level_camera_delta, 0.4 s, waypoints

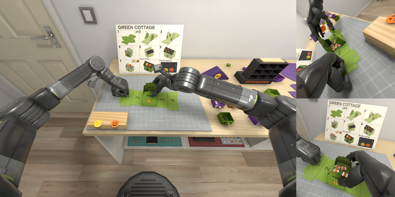R 28 407 405, -50 86 5, 10 0 100, 73, tips 16 12 125, 21 99 125, 4 100 125, -13 108 121, -28 92 108. L -149 490 431, -3 100 0, -99 -3 10, 0, tips 16 -25 107, 20 -35 72, 6 -43 75, -10 -40 66, -21 -39 60. Base. Head 0 45. Camera 492, 0 76 65, 100 0 0

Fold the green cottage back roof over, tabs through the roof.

R500500501500499500485t500511499i500499501m500492500r500500500 L507500499500500500501t500500500i500500500m500500499r500500499l500500500 B500500500 E500500
